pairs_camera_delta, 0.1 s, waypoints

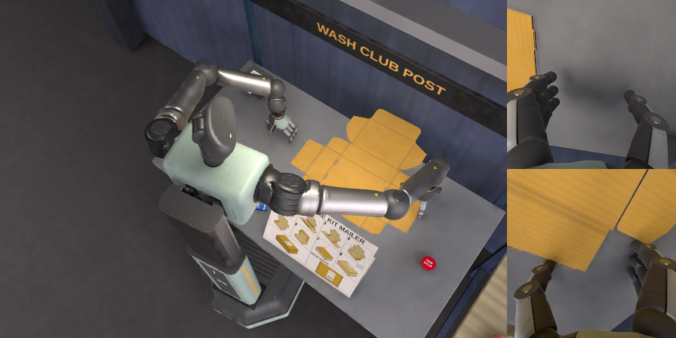R 686 128 1922, 11 43 89, 14 -90 42, 115, tips 0 -67 145, 23 65 147, 0 65 147, -23 65 147. L 122 -166 2092, 11 44 89, -87 -38 30, 103, tips 0 61 146, 23 -60 147, 0 -60 147, -23 -60 147. Base. Camera 1864, -11 -44 -89

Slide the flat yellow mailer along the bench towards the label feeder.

R: position x=-28 y=-23 z=+20 rotation rx=-0.2 ry=-0.7 rz=+0.1 grip=-15 thumb thumb_x=+0 thumb_y=+5 thumb_z=+1 index index_x=+0 index_y=+0 index_z=+0 middle middle_x=+0 middle_y=+0 middle_z=+0 ring ring_x=+0 ring_y=+0 ring_z=+0 | L: position x=+0 y=+0 z=+1 rotation rx=+0.0 ry=+0.0 rz=+0.2 grip=+1 thumb thumb_x=+0 thumb_y=+0 thumb_z=+0 index index_x=+0 index_y=+0 index_z=+0 middle middle_x=+0 middle_y=+0 middle_z=+0 ring ring_x=+0 ring_y=+0 ring_z=+0 | base forward=+0 left=+0 turn_left=+0.0
